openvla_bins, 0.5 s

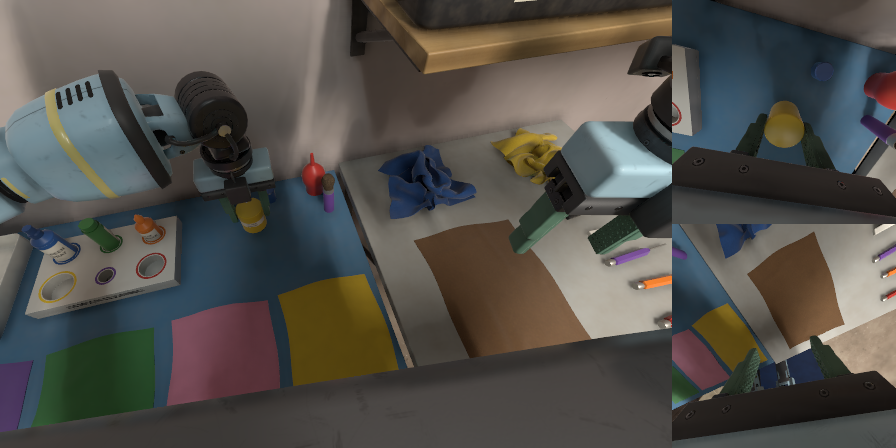R 222 15 286, 0 55 84, 100 1 0, 70. L -157 -23 534, -1 56 83, 96 -22 16, 47. Base. Head -8 56. Camera 477, 0 -56 -83

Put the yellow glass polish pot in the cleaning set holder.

128 128 128 128 128 128 163 72 151 83 128 116 110 98 128 128 128 128 128
